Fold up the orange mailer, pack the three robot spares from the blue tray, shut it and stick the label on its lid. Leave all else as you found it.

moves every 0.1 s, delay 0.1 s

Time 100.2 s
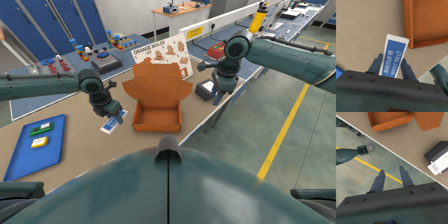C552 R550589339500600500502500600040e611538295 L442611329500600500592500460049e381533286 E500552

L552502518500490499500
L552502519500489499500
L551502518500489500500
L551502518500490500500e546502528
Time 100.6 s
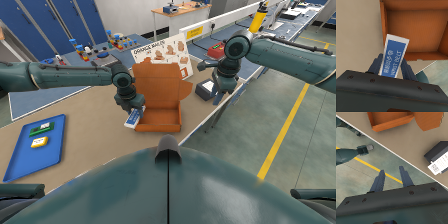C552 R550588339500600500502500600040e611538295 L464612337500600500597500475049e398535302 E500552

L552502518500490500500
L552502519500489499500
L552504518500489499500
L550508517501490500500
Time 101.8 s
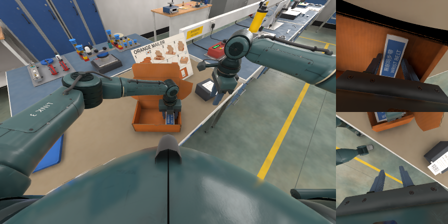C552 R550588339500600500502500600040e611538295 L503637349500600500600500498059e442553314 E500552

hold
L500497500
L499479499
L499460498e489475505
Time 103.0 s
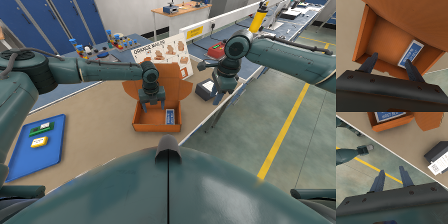C552 R550588339500600500502500600040e611538295 L479614346498600502597502524076e419538313 E500552

L446496495500481502500e459492480
L445496496500481502500e462490479
L445496496501482502500
L446497496501482502500
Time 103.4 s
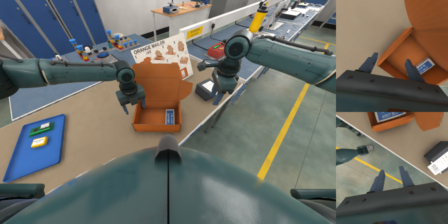C552 R550588339500600500502500600040e611538295 L456613344495600502587503550076e402535304 E500552

L445498496501482502500
L445498497501481502500
L445499497501481502500e474496472
L446500497501482501500
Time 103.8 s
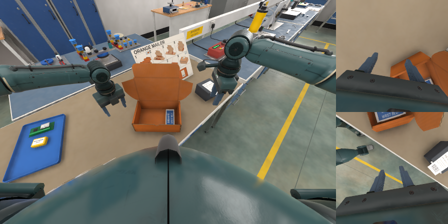C552 R550588339500600500502500600040e611538295 L433612343492600502570504571076e388534293 E500552

L446500497500482501500
L445500497500482502500
L445500497501482502500
L445501497501482502500
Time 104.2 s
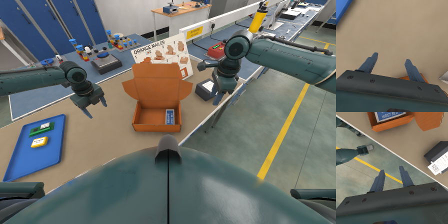C552 R550589339500600500502500600040e611538295 L410612341490599500549505587076e378534282 E500552

L445500497501481502500e488499479
L445500497501481502500e490499482
L446500497501482502500e491500484
L446501496501482502500e494502487
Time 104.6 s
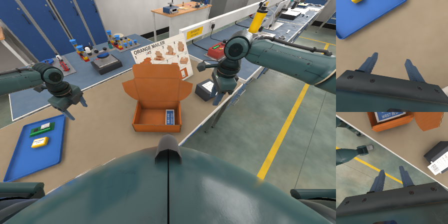C552 R550589339500600500502500600040e611538295 L387612340487599499524504597076e373534273 E500552

L445500497501482502500e496501490
L445500497501482501500e497500493
L446502496501481501500e499501496
L448505494501481502500e500503499
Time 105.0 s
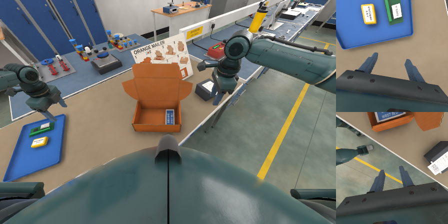C552 R550589339500600500502500600040e611539295 L364612338486599497498503600076e371535268 E500552

L449510491501482502500e500504501
L450514489501482502500
L451518487501482502500
L456520486501483502500
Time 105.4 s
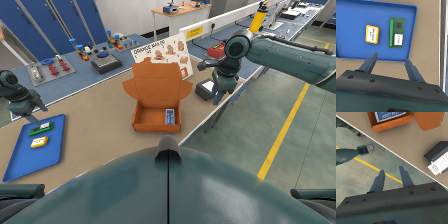C552 R550588339500600500502500600040e611538295 L343616334485599494471501596076e372536269 E500552

L472513490501490501500
L489505496501496501500
L499500500
hold
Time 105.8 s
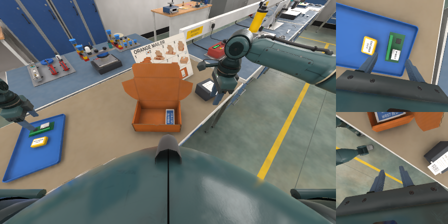C552 R550588339500600500502500600040e611538295 L333621330484598493459499591076e373539271 E500552

L500503501500500500496
L497520504499499500500
L495537506499497499497
L495541504
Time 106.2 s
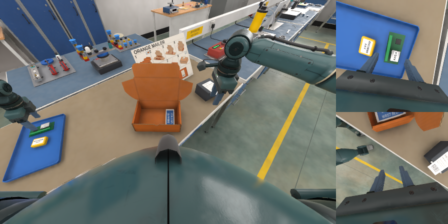C552 R550588339500600500502500600040e611538295 L332626331484598492458500591069e374541273 E500552

L496532501500499500500
L497516500
L499505500
hold
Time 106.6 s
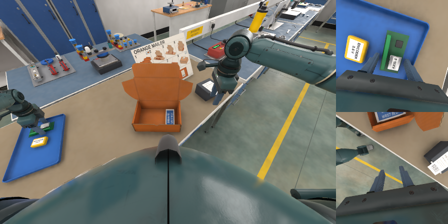C552 R550588339500600500502500600040e611538295 L331636332485598492456501590069e380551281 E500552

L501500500500500500497
L500500500
hold
L500500500500500500497
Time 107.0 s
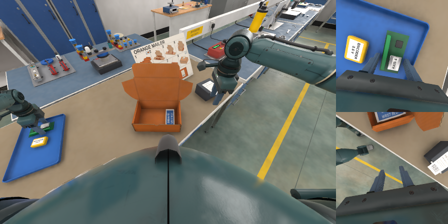C552 R550588339500600500502500600040e611538295 L331637332485598492456501590066e380551281 E500552

hold
L500500500500500500497
hold
L500500500500500500497
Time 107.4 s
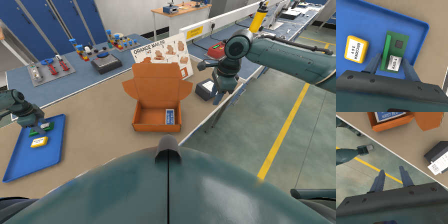C552 R550588339500600500502500600040e611538295 L331637332485598492456501590060e380551281 E500552

hold
L500500500500500500497
hold
L500500500500500500497
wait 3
L505477501
L511456502500501500500e480464478
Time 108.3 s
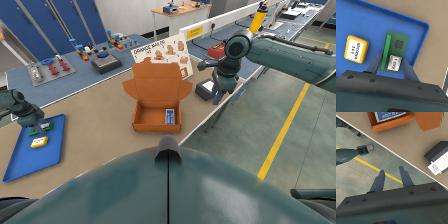C552 R550588339500600500502500600040e611538295 L331637332485598492456501590056e380551281 E500552

L520452501500507500497e480462471
L530462500500515500500
L538469500500519500497
L536476501500517500500
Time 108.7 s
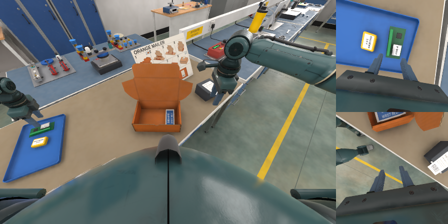C552 R550589339500600500502500600040e611538295 L339620332484598494466500594050e372538270 E500552

L521488501500509500497
hold
L500501500499500500497
hold
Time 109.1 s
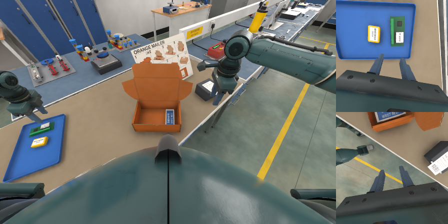C552 R550588339500600500502500600040e611538295 L348614333483598497480500598044e370535264 E500552

L500500500500500500497
L500500500
L500500500500500499497
hold
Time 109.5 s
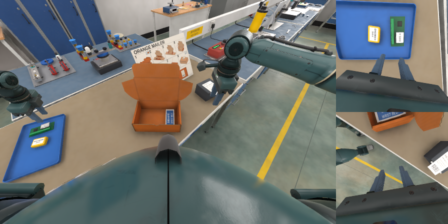C552 R550588339500600500502500600040e611538295 L348614333482598496480500598038e370535265 E500552

L500500500500500500497
hold
L500500500500500500497
hold
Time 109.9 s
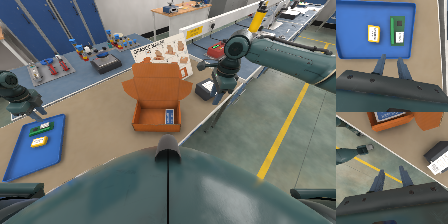C552 R550588339500600500502500600040e611538295 L348614333483598496480500598032e370535265 E500552

L500500500500500500497
hold
L500500500500500500497
hold
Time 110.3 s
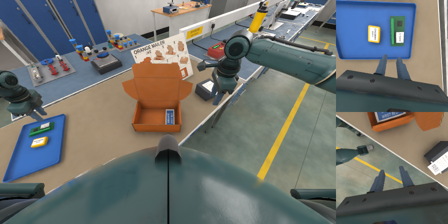C552 R550588339500600500502500600040e611538295 L348614333483598496480500598026e370535265 E500552

L500500500500500500497
hold
L500500500500500500497
hold
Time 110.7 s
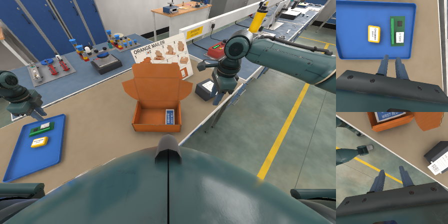C552 R550588339500600500502500600040e611538295 L348614333483598496480500598020e370535265 E500552

L500500500500500500497
hold
L500500500500500500497
hold
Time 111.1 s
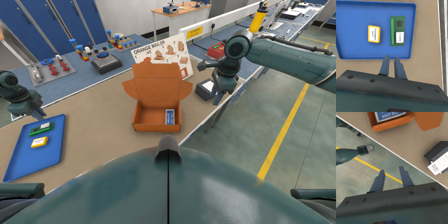C552 R550588339500600500502500600040e611538295 L348614333483598496480500598014e370535265 E500552

L500500500500500500497
hold
L500500500500500500497
hold
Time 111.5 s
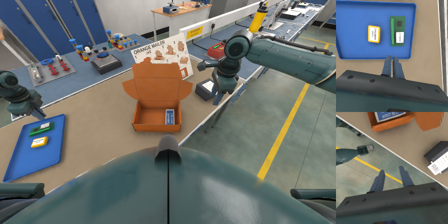C552 R550588339500600500502500600040e611538295 L348614333483598496480500598007e370535265 E500552

L500500500500500500540
L492505500500497500540
L482512500500492500540
L476517499500489500540
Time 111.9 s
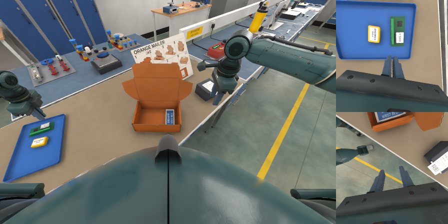C552 R550588339500600500502500600040e611538295 L347614333483598496479500598010e370536265 E500552

L474518499500488500540
L473517499501488500540
L474517499501488500535
L481512500500492500500
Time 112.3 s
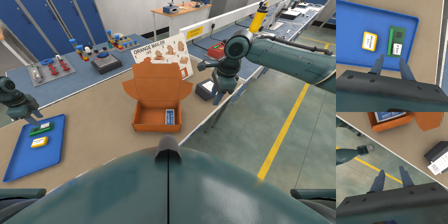C552 R550588339500600500502500600040e611538295 L336621332484598493463500593046e373540271 E500552

L492506500500497500500
hold
hold
L499513500500500500496
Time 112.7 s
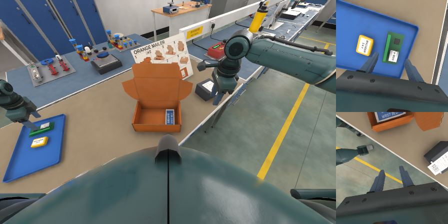C552 R550588339500600500502500600040e611538295 L332625332485599493456500590072e375543275 E500552

L499526500
L498529500500499501500
L498523499500499501496
L498513499
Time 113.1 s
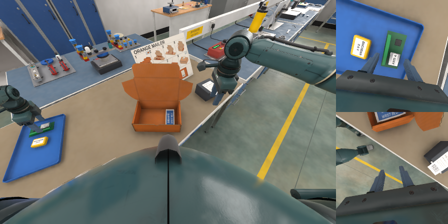C552 R550588339500600500502500600040e611538295 L331633332484598492456500590068e378548278 E500552

L499504500
hold
L500499500500500500496
L500500500
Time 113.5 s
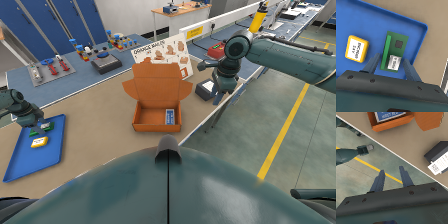C552 R550588339500600500502500600040e611538295 L331636332484598493455500590064e379550280 E500552

L500500500500500500496
hold
L500500500500500500496
hold
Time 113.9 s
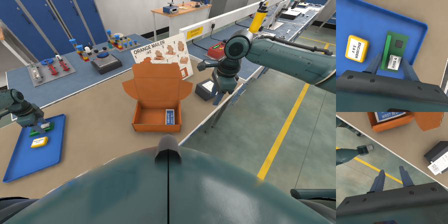C552 R550588339500600500502500600040e611538295 L331636332484598492455500590056e379550280 E500552

L500500500500500500496
hold
L500500500500500500496
hold
hold
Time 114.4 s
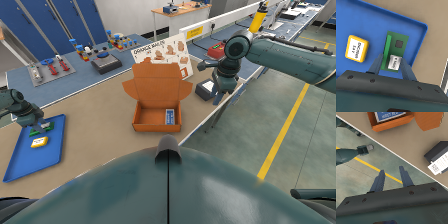C552 R550588339500600500502500600040e611538295 L331636332484598492455500590048e379550280 E500552

hold
L505478501
L511457502500502500506e482465478
L521452501500508500500
L531462500499514500500
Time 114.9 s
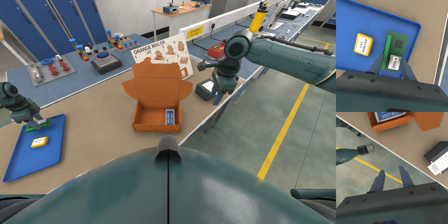C552 R550589339500600500502500600040e611539295 L334625332484598493458499591048e376544276 E500552

L538470501499518500500
L543474501500520500500
L547480501500521500500
L550487502500520500500
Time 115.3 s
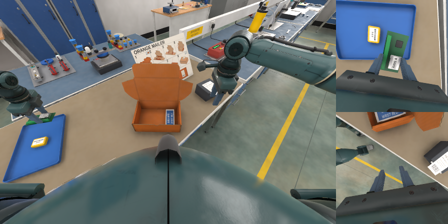C552 R550589339500600500502500600040e611538295 L350613333482598497483500598048e370536264 E500552

L552494502500520500500
L552498502500520500500
Re501500500 L552500502500520499500e502497505
L553500503500520499500
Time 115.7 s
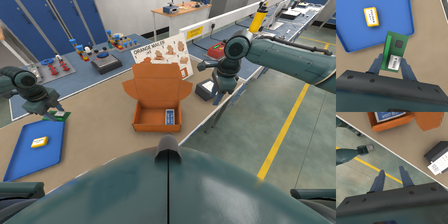C552 R550589339500600500502500600040e611538295 L371610334482598503512500599048e369535261 E500552

L553500503500520500500
L553500502499520500500
L552500502500520500500
L553500503500520500500
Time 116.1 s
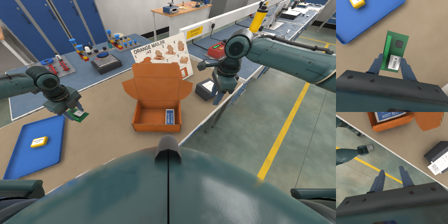C552 R550588339500600500503500600040e611538295 L394610335484598507540500592048e370533266 E500552

L553500502500520500500e510495522
L552499502500520500500
L552499503500520500500
L552501503500520500500
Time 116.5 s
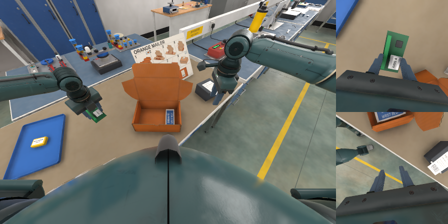C552 R550588339500600500502500600040e611538295 L416610336486598512565500576048e375532275 E500552

L552501503500520499500
L552501504500520499500e521498529
L552501506500520500500e526498532
L552502507500520500500e528499531
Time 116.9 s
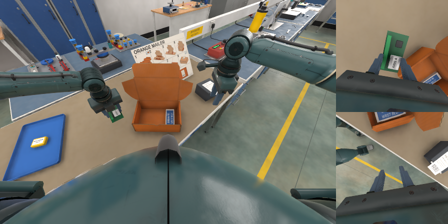C552 R550588339500600500502500600040e611538295 L438611338491598515584500554048e383533287 E500552

L552503508500520500500e532502531
L551503509500520500500e532502528
L551502509500520500500e535503527
L551503509500520500500e536504524
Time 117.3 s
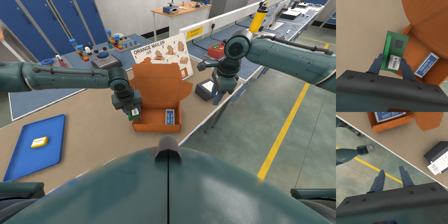C552 R550589339500600500502500600040e611538295 L459612342495598517596500528048e396533300 E500552

L549504508500520499500e535504521
L545506508501519499500e534505517
L540515507501513500500
L534528506
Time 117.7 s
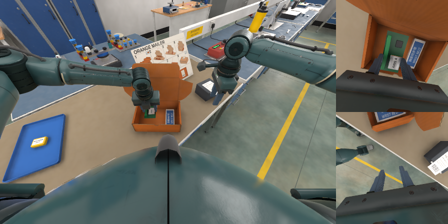C552 R550588339500600500502500600040e611538295 L479614345500598518600500500048e411534309 E500552

L521540504
L508545502500500499500
L501539500
L499528500500500500510e505513499
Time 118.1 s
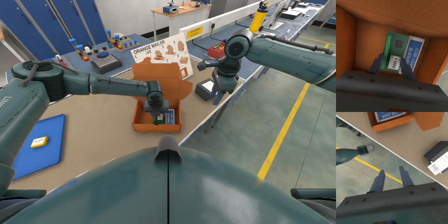C552 R550588339500600500502500600040e611538295 L487631346500598517600500498048e422544313 E500552

L500514501
L500505500
hold
L499496500
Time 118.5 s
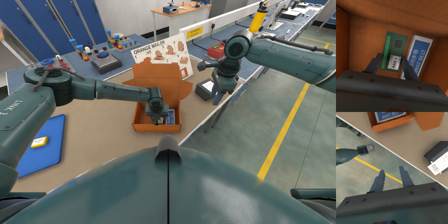C552 R550589339500600500502500600040e611538295 L487636346500598517600500498058e424548313 E500552

L499479499
L500460498
L500450497e489472500
L496452497500500500525e489471499
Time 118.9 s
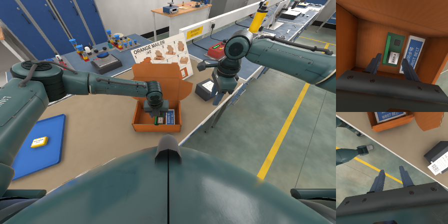C552 R550588339500600500502500600040e611538295 L487625346500598518600500498058e422544313 E500552

L477468498499499500500e474478492
L456486498498497500500e460490484
L443495498498497500500e454494479
L443496497498497499500e454495475
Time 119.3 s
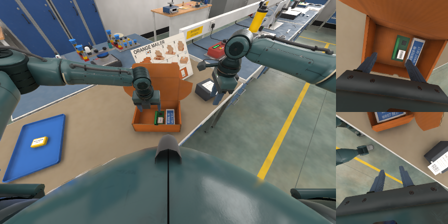C552 R550588339500600500503500600040e611538295 L475614345500599516600500500083e411535310 E500552

L444496497498497500500e458496473
Re500500500 L444496497498496500500e461495471
L443497495498496500500e465495469
L444498493498497500500
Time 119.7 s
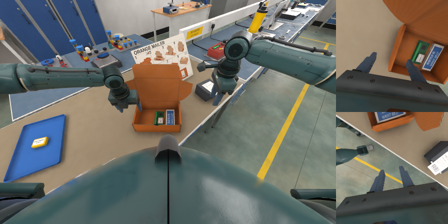C552 R550589339500600500502500600040e611538295 L451612344500599514600499505083e393534298 E500552

L444499492498497500500
L444499491498496500500
L444500490499496500500e475498463
L444500489499497500500
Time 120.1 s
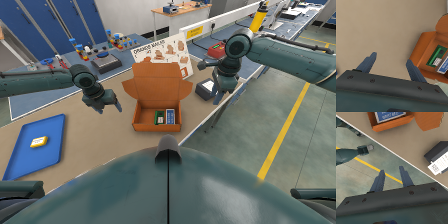C552 R550588339500600500502500600040e611538295 L427611340500599511599499510083e380532283 E500552

L445500489498497500500
L445501489498497500500
L444501490498497501500
L444500489498496501500
